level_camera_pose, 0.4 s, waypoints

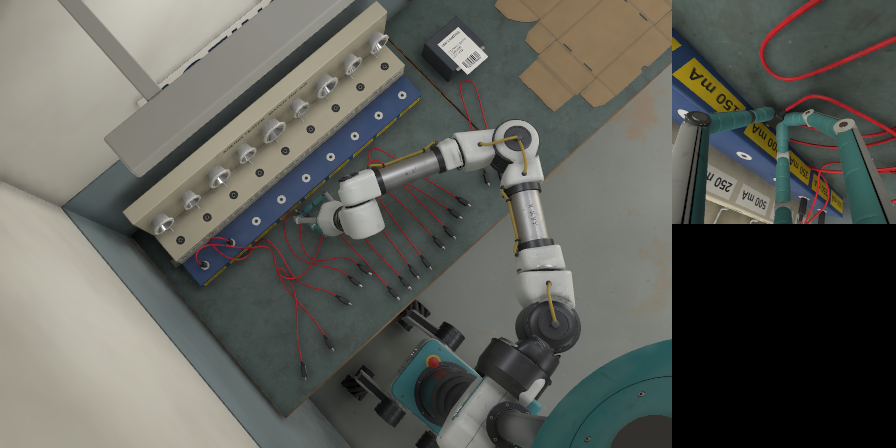R -90 1513 294, -50 85 18, -33 0 -94, 5, tips 0 -19 198, 2 2 199, -5 1 200. Base. Camera 1525, 0 98 18, 100 0 0
R477878323450585518467500406005t500500500i500500500m500500500 B500500500

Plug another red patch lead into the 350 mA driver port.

R483867321450585518467500406051t500529488i461477474m541478473
